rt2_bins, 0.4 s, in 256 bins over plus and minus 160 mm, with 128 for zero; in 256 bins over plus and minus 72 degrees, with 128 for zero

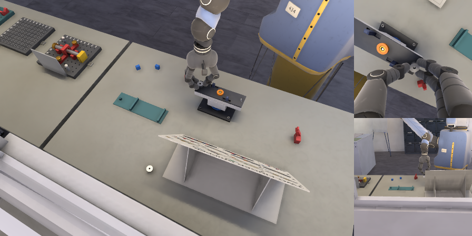R 641 -87 968, 1 0 -100, 77 -64 0, 13, tips 0 -18 176, 15 18 178, -15 17 177. Base. Camera 1088 376 1746, -29 -44 -85, -77 64 -6

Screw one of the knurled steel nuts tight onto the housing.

0 130 129 128 128 127 54 255 128 128 128 128 128 128 128 128 128 128 128 128
